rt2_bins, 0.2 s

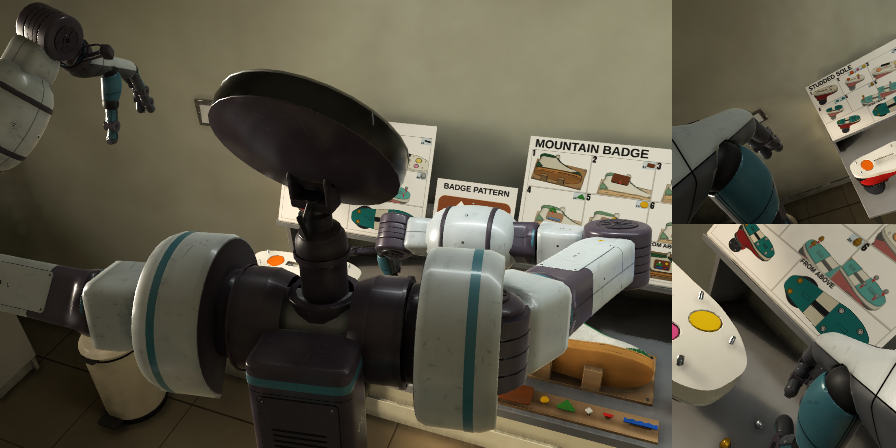R 630 40 163, 1 0 -100, 98 19 1, 13, tips 24 34 133, 26 81 135, 8 54 93. L 454 521 681, 0 0 -100, -100 0 0, 119, tips 21 14 152, 30 -130 154, 6 -130 154. Base. Camera -634 -244 1216, 79 26 -56, 24 -96 -10

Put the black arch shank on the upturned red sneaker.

0 131 101 94 130 128 88 227 128 128 128 128 128 128 128 128 128 128 128 128 128 128 128 0 128 128 128 128 128 128 128 128 128 128 128 128
